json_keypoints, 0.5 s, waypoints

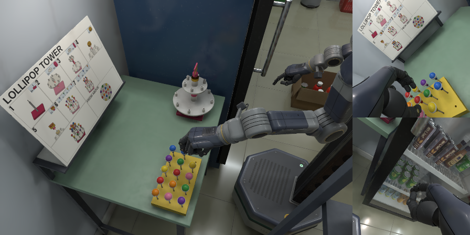R 199 -197 810, -1 0 -100, 100 -2 -1, 0, tips 33 78 95, 29 110 122, 6 40 64, -10 37 59, -22 38 55. L 413 441 966, 17 19 -97, -96 -21 -20, 34, tips 15 -22 125, 24 -71 125, 6 -72 126, -10 -40 66, -21 -39 60. Base. Camera 260 831 1652, 31 -55 -78, -88 -47 -1
{"right": {"points": [199.9, -196.7, 930.5, 189.0, -196.7, 810.6, 209.0, -197.1, 810.4], "thumb": [33.2, 78.0, 95.0], "index": [29.0, 109.9, 121.5], "middle": [5.6, 40.2, 64.0], "ring": [-10.0, 37.4, 58.5], "little": [-22.3, 37.7, 54.7]}, "left": {"points": [392.9, 418.2, 1081.8, 386.7, 435.1, 960.0, 438.8, 446.4, 971.1], "thumb": [15.2, -22.0, 124.5], "index": [23.9, -71.1, 125.2], "middle": [6.3, -71.8, 125.6], "ring": [-9.8, -40.0, 65.9], "little": [-21.4, -38.9, 59.6]}, "base": [0.0, 0.0, 0.000]}

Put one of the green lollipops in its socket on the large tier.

{"right": {"points": [199.5, -196.1, 930.7, 188.6, -196.3, 810.8, 208.6, -196.6, 810.7], "thumb": [33.2, 78.1, 94.6], "index": [28.3, 109.2, 121.9], "middle": [5.7, 40.7, 64.0], "ring": [-10.0, 37.4, 58.9], "little": [-22.1, 37.8, 54.8]}, "left": {"points": [323.8, 499.8, 1008.6, 356.2, 532.4, 894.4, 403.4, 534.5, 921.4], "thumb": [14.5, -22.1, 124.5], "ring": [-9.9, -40.2, 65.4], "little": [-20.6, -38.7, 59.7]}, "base": [0.1, 0.1, 0.000]}
